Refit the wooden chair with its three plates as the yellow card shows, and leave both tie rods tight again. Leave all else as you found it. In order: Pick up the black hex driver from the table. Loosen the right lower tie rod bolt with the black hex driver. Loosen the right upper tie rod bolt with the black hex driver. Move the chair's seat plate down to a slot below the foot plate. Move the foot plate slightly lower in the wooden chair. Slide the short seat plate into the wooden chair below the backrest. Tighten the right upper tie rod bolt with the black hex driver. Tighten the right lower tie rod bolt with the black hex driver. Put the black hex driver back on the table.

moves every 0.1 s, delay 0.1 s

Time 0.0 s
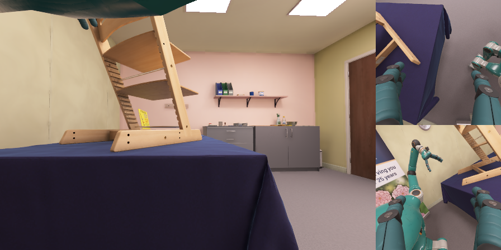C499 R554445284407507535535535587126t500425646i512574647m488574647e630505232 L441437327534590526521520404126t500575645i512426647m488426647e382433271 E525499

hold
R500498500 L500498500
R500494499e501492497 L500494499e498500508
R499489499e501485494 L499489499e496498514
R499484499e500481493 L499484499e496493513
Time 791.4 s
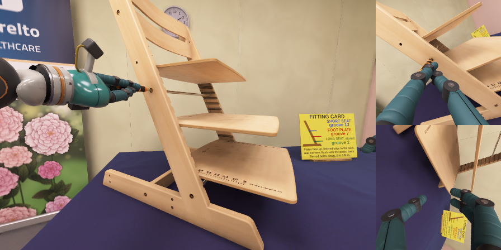C509 R596531323474550583484413547046t500468645i512531647m488531646e639464216 L467493345545499589576553462000t500487647i512491655m488462657e406540245 E500509

L499500504506501510500t500467470e486490502
L500500504505501508500t500465468e490493502
Lt500464467i500501500
L501498503502501502500t500464467
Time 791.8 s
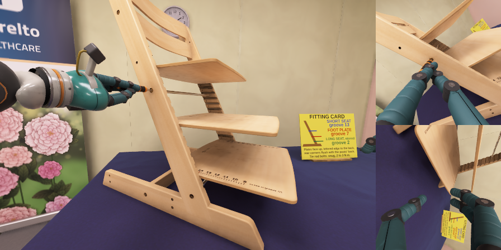C509 R596531323474550583484413547046t500468645i512531647m488531646e639464216 L466494346545499589569563465000t500488647i512491656m488464657e402538245 E500509

Li500500499
Lt500467470i500503499
L501499504502501504500t500466469i500502499
L501499504504501507500t500465468i500499500
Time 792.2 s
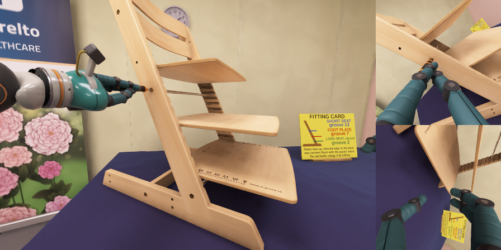C509 R596531323474550583484413547046t500468645i512531647m488531646e639464216 L466494346546499589569564466000t500487647i512492655m488464657e402538245 E500509

L500500504506501510500t500467470
L500500504506501511500t500466470
L501500504505501509500t500465468
L501499504504501506500
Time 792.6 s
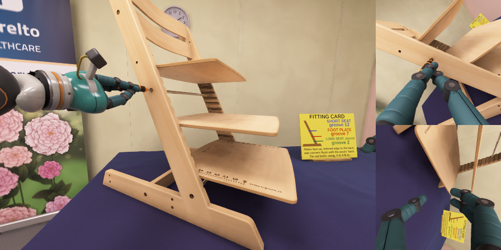C509 R596531323474550583484413547046t500468645i512531647m488531646e639464216 L466494346546498589562572469000t500488647i512491655m488464657e400536245 E500509

Lt500467471
Lt500465468
hold
L501499503503501506500t500468472
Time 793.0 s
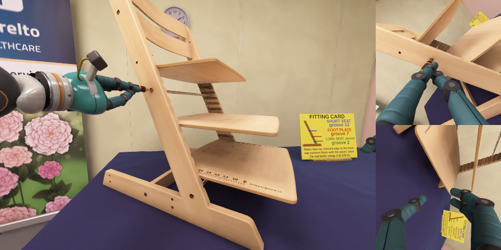C509 R596531323474550583484413547046t500468645i512531647m488531646e639464216 L466494346546498589561574471000t500488647i512491655m488464657e399536245 E500509

L501500504505501510500t500467471
L501500504507502512500i500499500
L500500504507502513500t500466469
L501500504506501511500t500465469
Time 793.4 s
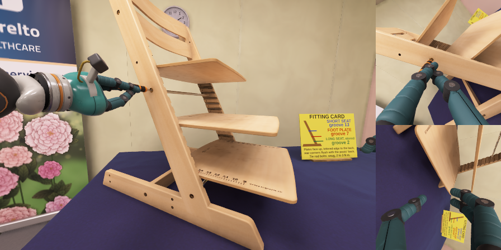C509 R596531323474550583484413547046t500468645i512531647m488531646e639464216 L466495346546498589555579473000t500488647i512491655m488464657e397535245 E500509

Lt500468472
Lt500467471
Lt500466470
Lt500465469i500498500
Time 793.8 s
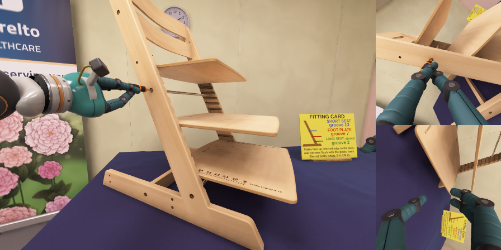C509 R596531323474550583484413547046t500468645i512531647m488531646e639464216 L465495346546497589551583476000t500488647i512491655m488464657e396534245 E500509

L501499504504502508500t500468471
L500501504507502514500t500465469
L499501505510502517500
L499501505510502518500t500469473
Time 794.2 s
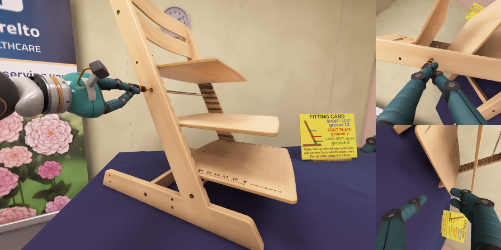C509 R596531323474550583484413547046t500468645i512531647m488531646e639464216 L465495347546497589545587479000t500487647i512492655m488464657e394532245 E500509

L499500504508502516500t500468472
Lt500467471
Lt500466470i500497501
L502499503
